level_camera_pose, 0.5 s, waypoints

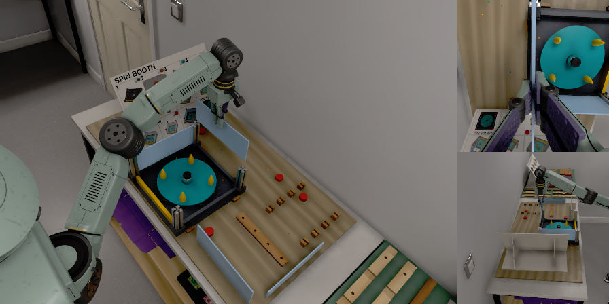R 44 764 831, 0 100 0, -74 0 -68, 3. Base. Camera 1023, 7 74 67, 100 -9 0
R511691458500600500426500432003 B500500500

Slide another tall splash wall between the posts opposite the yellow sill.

R510695460500600501426500433000
